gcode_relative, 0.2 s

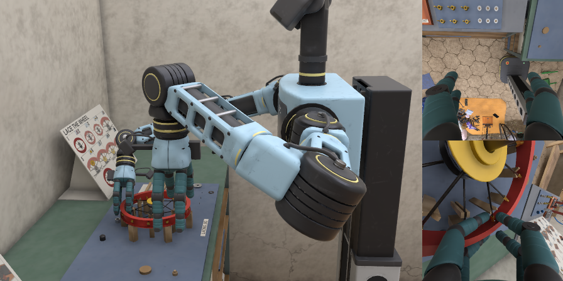R 579 -139 88, -5 64 -77, -18 75 64, 9, tips 19 -13 131, 19 13 131, -19 13 131, -19 -13 131. L 332 340 334, 0 0 -100, 0 -100 0, 112, tips 19 66 131, 19 -66 131, -19 -66 131, -19 66 131. Base. Camera 202 1058 683, 8 -95 -30, -100 -8 -2

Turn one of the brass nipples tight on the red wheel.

T1 G91 G1 X-0.2 Y0.8 Z-0.8 A1.3 B0.7 C-0.5 S5.0
T1 M100 (thumb) 0.0 3.3 -0.8
T1 M100 (index) 0.0 -3.5 -0.9
T1 M100 (middle) 0.0 -3.5 -0.5
T1 M100 (ring) 0.0 4.5 -1.6
